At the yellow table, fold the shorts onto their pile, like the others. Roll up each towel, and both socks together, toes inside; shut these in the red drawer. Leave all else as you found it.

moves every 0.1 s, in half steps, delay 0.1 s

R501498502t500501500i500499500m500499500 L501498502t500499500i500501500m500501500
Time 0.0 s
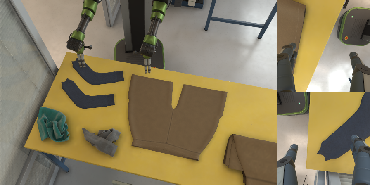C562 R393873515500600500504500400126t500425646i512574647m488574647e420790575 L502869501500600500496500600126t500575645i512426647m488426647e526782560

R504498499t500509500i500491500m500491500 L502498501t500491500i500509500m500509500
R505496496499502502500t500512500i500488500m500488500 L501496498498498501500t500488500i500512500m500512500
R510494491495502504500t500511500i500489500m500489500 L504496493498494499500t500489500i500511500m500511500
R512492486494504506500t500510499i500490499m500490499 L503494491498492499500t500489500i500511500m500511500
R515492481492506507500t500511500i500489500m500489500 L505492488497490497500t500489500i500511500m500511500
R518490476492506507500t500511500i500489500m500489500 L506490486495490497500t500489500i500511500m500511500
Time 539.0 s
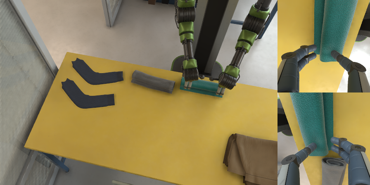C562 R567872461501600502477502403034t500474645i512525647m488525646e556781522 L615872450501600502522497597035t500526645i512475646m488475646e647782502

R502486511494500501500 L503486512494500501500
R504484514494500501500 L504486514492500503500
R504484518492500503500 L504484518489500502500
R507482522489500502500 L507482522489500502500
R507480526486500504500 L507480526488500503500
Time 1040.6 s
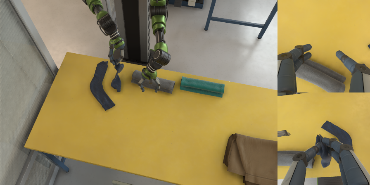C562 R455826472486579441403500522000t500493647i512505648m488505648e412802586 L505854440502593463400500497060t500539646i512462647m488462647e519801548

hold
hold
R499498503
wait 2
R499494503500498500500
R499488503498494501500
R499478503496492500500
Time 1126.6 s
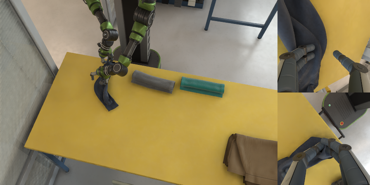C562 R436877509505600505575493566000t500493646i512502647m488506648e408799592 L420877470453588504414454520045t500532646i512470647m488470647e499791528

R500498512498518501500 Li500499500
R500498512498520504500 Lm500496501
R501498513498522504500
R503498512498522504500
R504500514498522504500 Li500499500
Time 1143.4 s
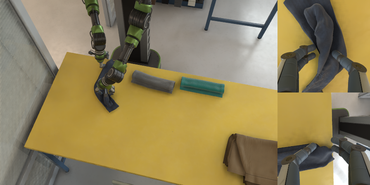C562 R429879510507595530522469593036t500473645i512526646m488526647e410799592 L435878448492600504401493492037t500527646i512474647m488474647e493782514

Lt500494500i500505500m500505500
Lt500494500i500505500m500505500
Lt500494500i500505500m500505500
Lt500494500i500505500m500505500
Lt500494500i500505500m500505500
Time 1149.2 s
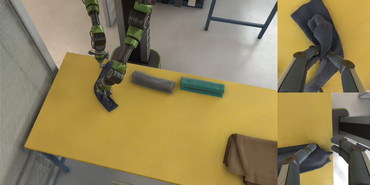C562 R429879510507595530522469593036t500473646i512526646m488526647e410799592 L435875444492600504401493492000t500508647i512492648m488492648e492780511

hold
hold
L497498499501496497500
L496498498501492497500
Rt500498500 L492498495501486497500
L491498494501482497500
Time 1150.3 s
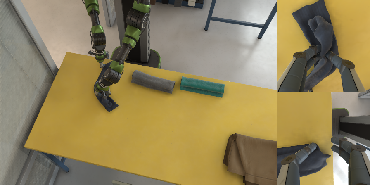C562 R429879510507595530522469593036t500473645i512526646m488526647e410799592 L432875442494600504404495473000t500508647i512492648m488492648e490779511

Rt500498501 L494508499500478500500
L497508499498482501500
L497508499498486501500
hold
L499502503500496500500
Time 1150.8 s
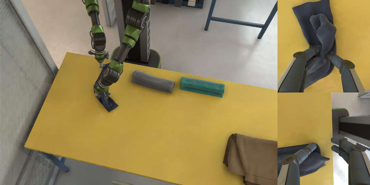C562 R429879510507595530522469593036t500473646i512526646m488526647e410799592 L431877441493600503408495462000t500508647i512492648m488492648e489779511

hold
hold
hold
R499490503
R498476504498500501500
R499466506497498502500t500499500
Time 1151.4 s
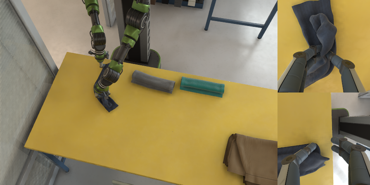C562 R429878510507595530522469593037t500472646i512526646m488526647e410799592 L431878441493600503408495461000t500508647i512492648m488492648e489779511

R504460510492498503500t500501499
R516462514488498503500
R527466516482500505500
R534474516477500505500t500501500
R536482515477500505500
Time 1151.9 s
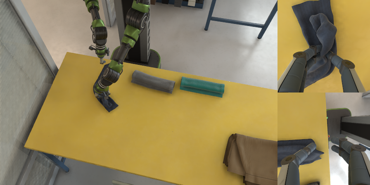C562 R432870513505598520522479595036t500473645i512526646m488526647e407798599 L431878441493600503408495461000t500508647i512492648m488492648e489779511

R526490512
hold
hold
hold
hold
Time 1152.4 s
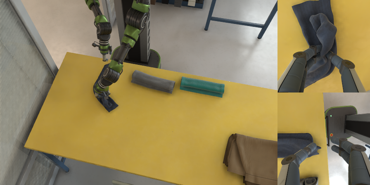C562 R435869514503599514522486597035t500473645i512526646m488526647e405798602 L431878441493600503408495461000t500508647i512492648m488492648e489778511

R501498502498504501500t500502500i500499500m500498500
R503498501498510501500t500505499i500496499m500496499
R503500501498516501500t500501500i500499500m500499500
R506500501498522501500t500504499i500497499m500497499
R507500500497528502500t500499501i500500501m500500501
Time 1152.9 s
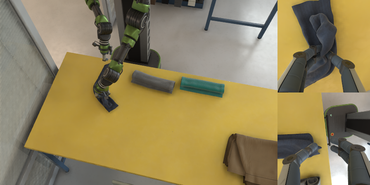C562 R436869514504599513528487595031t500476645i512524646m488524646e405798602 L431878441493600503408495461000t500508647i512492648m488492648e489779511

R509500499496532500500
R510502496496536500500
R510502496497538502500t500499500
R510504496495538503500
R509504499495540503500
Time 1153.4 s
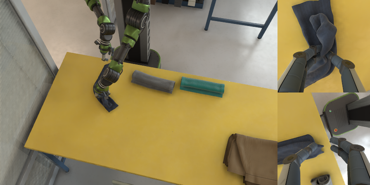C562 R437870513506599509550489586031t500475646i512524647m488524647e405798600 L431878441493600503408495461000t500508647i512492648m488492648e489779511

R509504499495540503500
R508504497498538504500
R508504497498538504500
R508504497498538504500
R508506497498538504500
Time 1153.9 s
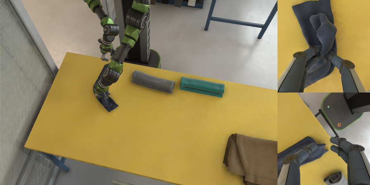C562 R439871512505600505572493569032t500475645i512524647m488524647e406799596 L431878441493600503408495461000t500508647i512492648m488492648e489779511

R510508496496538505500
R508512497497538507500
R507512496497538507500
R507514496499540506500
R507516496497540507500
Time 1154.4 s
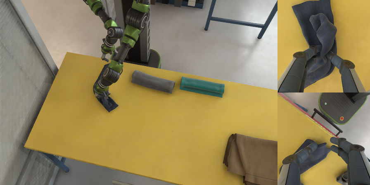C562 R440873511502600501589497546032t500475645i512524647m488524647e409799590 L431878441493600503408495461000t500508647i512492648m488492648e489779511

R507518496497538507500
R505518497497536507500
R505516497499532506500
R505514497499528506500
R503510498500522504500
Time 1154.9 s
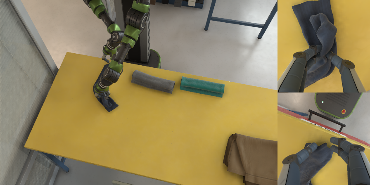C562 R441877510498600499598502521032t500475645i512524647m488524647e413799584 L431878441493600503408495461000t500508647i512492648m488492648e489779511

R502508499499516503500
R503504501499510503500
R501502502
R501500502500502500500
hold
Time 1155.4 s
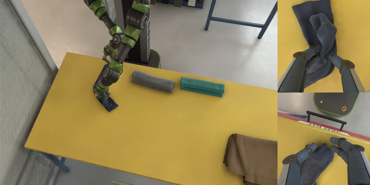C562 R442878509496600499599504512032t500475645i512524647m488524647e415799581 L431878441493600503408495461000t500508647i512492648m488492648e489779511

hold
Rt500504500i500495500m500495500
Rt500505500i500494500m500494500
Rt500505500i500494500m500494500
Rt500505500i500494500m500494500
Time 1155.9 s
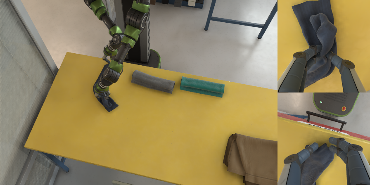C562 R442878509496600500599504512024t500479645i512520647m488520647e415799581 L431878441493600503408495461000t500508647i512492648m488492648e489779511

Rt500505500i500494500m500494500
Rt500505500i500494500m500494500
Rt500505500i500494500m500494500
Rt500505500i500494499m500494499
Rt500505500i500494499m500493499
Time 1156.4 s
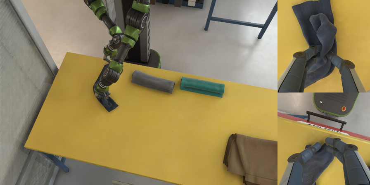C562 R442878509496600500599504512008t500486645i512511647m488511647e415799581 L431878441493600503408495461000t500508647i512492648m488492648e489779511

Rt500505500i500494500m500494500
Rt500505500m500495500
Rt500505500i500495500m500495500
Rt500507499i500493499m500493499
Rt500505498i500495498m500495498
Rt500509496i500492497m500492497
Rt500511495i500490496m500491496
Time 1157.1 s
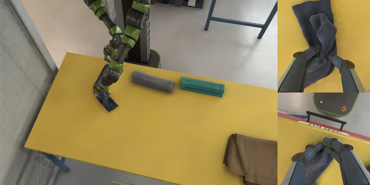C562 R442878509496600500599504512000t500490647i512507648m488506648e415799581 L431878441493600503408495461000t500508647i512492648m488492648e489779511

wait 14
R501492502
R498486501
R497476502500496500500
R494472502500494500500
R494470502500492500500
R491470501500490500500
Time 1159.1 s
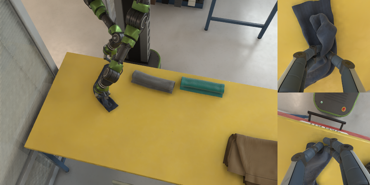C562 R441875509496600499599504513000t500490647i512507648m488506648e414799582 L431878441493600503408495461000t500508647i512492648m488492648e489779511

R490472499500488500500
R487472499498486501500
R487478499498486501500
R488482500500488500500
R493490500500492500500
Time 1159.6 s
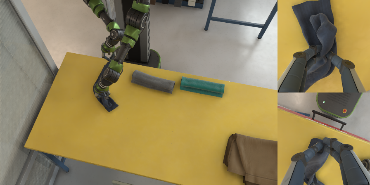C562 R439870509496600499598504522000t500490647i512507648m488506648e412799585 L431878441493600503408495461000t500508647i512492648m488492648e489779511

hold
hold
hold
R501498502
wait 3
R500494500
R501490497500498500500
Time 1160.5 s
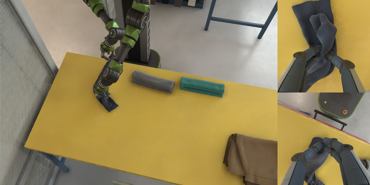C562 R438868509496600499597504525000t500490647i512507648m488506648e412799586 L431878441493600503408495461000t500508647i512492648m488492648e489779511

R500482493
R501478490
R500474488
R500474488
R500474486
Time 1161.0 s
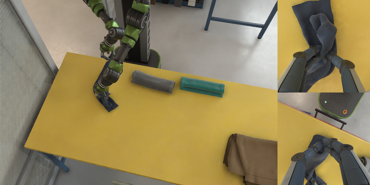C562 R438865507497600499596504526000t500490647i512507648m488506648e412799585 L431878441493600503408495461000t500508647i512492648m488492648e489779511

R501476483
R500476481
R501478483
R500482486
R500486488
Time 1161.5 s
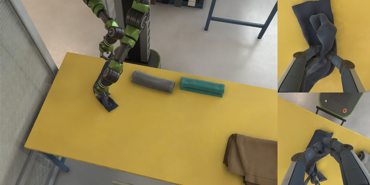C562 R438860503497600499596504526000t500490647i512507648m488506648e413799583 L431878441493600503408495461000t500508647i512492648m488492648e489779511

R500490493
hold
hold
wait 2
R498502504
R495504508
